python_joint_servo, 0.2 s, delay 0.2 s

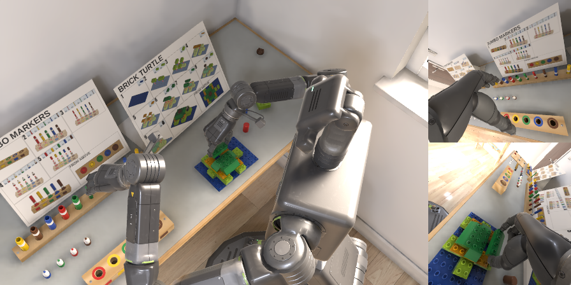R joints -9 51 -12 125 64 -62 -31, 296 -221 83, 1 0 -100, 49 87 1, 39, tips 15 10 124, 15 83 126, 7 45 63, -10 42 56, -22 42 51. L joints 66 33 -48 116 45 -107 57, 470 135 336, 0 0 -100, -100 0 0, 96, tips 15 12 123, 21 -106 124, 4 -106 125, -13 -107 122, -28 -104 102. Torso joints 371. Base. Camera 92 596 1455, 14 -51 -85, -95 -32 4
right.servo_j([-0.159, 0.891, -0.209, 2.182, 1.113, -1.087, -0.537])
right.gripper.move(0.039)
right.move_thumb(0.015, 0.010, 0.124)
right.move_index(0.015, 0.083, 0.126)
right.move_middle(0.007, 0.045, 0.063)
right.move_ring(-0.010, 0.042, 0.056)
right.move_little(-0.022, 0.042, 0.051)
left.servo_j([1.146, 0.574, -0.835, 2.033, 0.785, -1.875, 0.993])
left.gripper.move(0.096)
left.move_thumb(0.015, 0.012, 0.123)
left.move_index(0.021, -0.106, 0.124)
left.move_middle(0.004, -0.106, 0.125)
left.move_ring(-0.013, -0.107, 0.122)
left.move_little(-0.028, -0.104, 0.102)
torso.move(0.371)
base.move(0.000, 0.000, 0.000)

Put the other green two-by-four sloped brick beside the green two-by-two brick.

right.servo_j([-0.170, 0.871, -0.234, 2.144, 1.088, -1.057, -0.570])
right.gripper.move(0.024)
right.move_thumb(0.016, 0.034, 0.121)
right.move_index(0.017, 0.059, 0.122)
right.move_little(-0.021, 0.041, 0.052)
